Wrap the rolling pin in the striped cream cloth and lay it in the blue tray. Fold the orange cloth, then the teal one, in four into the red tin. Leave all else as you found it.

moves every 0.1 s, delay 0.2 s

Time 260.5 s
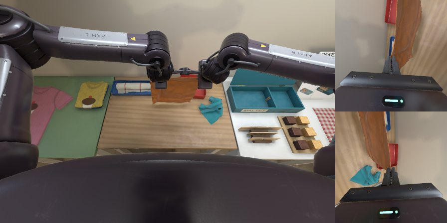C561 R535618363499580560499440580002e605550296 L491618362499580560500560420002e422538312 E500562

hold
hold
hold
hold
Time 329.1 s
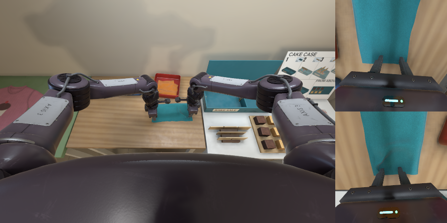C561 R533687348500600499493501600053e577575307 L477687343500600498507498400059e426576308 E500562

R500498498 L499498497
R499486499500501500500 L498486498
R495475499500504500500 L495474498501498500500
R484478499501513501500 L486474494502492499500
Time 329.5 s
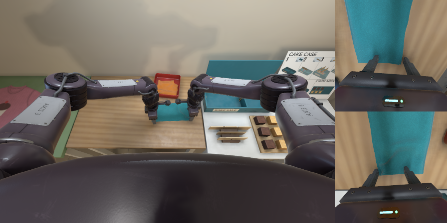C562 R533685346500600499494501600072e579573306 L476685341500600498507498400072e424574308 E500562

R473487498502522502500 L476480491503486498500
R467494498502525502500 L470486490504484498500
R466496499502526502500 L470488491505484498500
R467497500503526502500 L471489491504484498500e467493483
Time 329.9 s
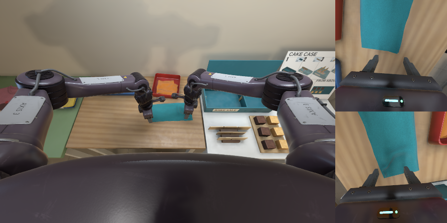C561 R523678346498600502522499598072e577574307 L467675338502600503524503403072e409570304 E500562

R468497500503526502500 L472489491504484498500e469491482
R469497499503526502500 L472488491504483498500e470492480
R469497499503526502500 L471488491504483498500e471493478
R469497499503526502500 L471489490504484498500e473492477
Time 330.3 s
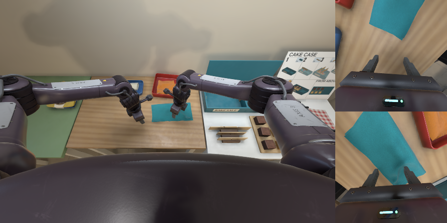C561 R509677347497600507559496581072e570578307 L455671334504599511548508413072e394566295 E500562

R469496500503526502500 L472489490504484498500
R469497499502526503500 L471489491504484498500
R470497499502526503500 L471488491504484498500
R470496499503526502500e469504498 L472488490504484498500
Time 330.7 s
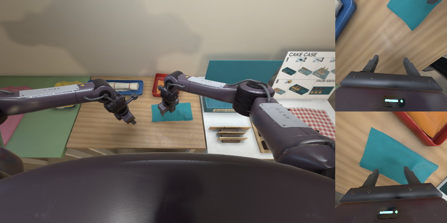C561 R495676347497599512586496551072e560583306 L442666331503598518569511428072e383563284 E500562

R471496499503525502500e468503498 L473489491504484499500
R475497499503521502500 L477491492504487499500
R482498499502516502500 L483493494503490499500
R491498499501509501500 L492495497
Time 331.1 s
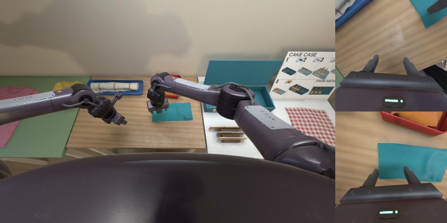C561 R482675347500599517599498516072e548585305 L430661327501597525584513447072e375559271 E500562

L499498498500499500500
hold
hold
R501499499
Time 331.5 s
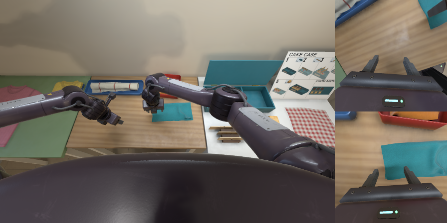C561 R479675347500598517600498508072e545585305 L427660327500597526586513451072e373558269 E500562

hold
R501499500 L501499499
R502498500 L501499500
hold
hold
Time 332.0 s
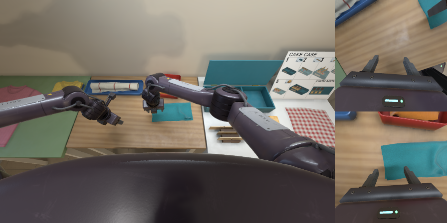C561 R479675347500598517600498508072e545585305 L427660327500597526586513451072e374558269 E500562

hold
R497509502499500499468
R494519504498500498500
R493521504498500498500
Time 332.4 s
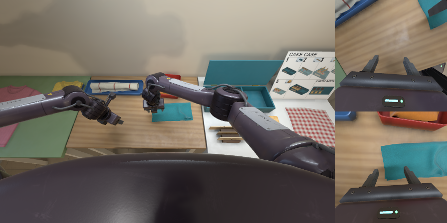C561 R479675348500599517600498508072e542585304 L427660327500597526586513451072e373558269 E500562

R495520503
R499518501
R502514500500500500500
R502507499
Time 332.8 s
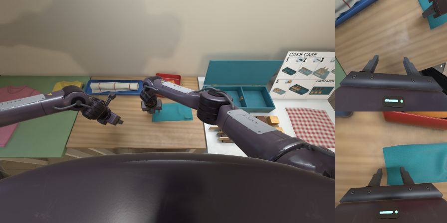C561 R476685350503599514600496508040e532586300 L427660327500597526586513451072e374558269 E500562

hold
hold
hold
R502503498500500500460
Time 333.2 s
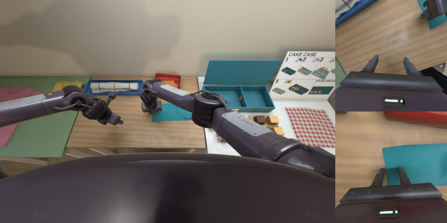C561 R476687351503599514600496508040e529586300 L427660327500597526586513451072e373558270 E500562

R502503497
hold
hold
hold
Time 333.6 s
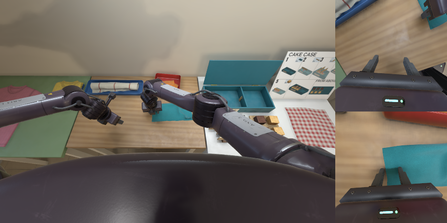C561 R476687350502599514600497509040e530586300 L427660327500597526586513451072e373558269 E500562

hold
hold
hold
hold
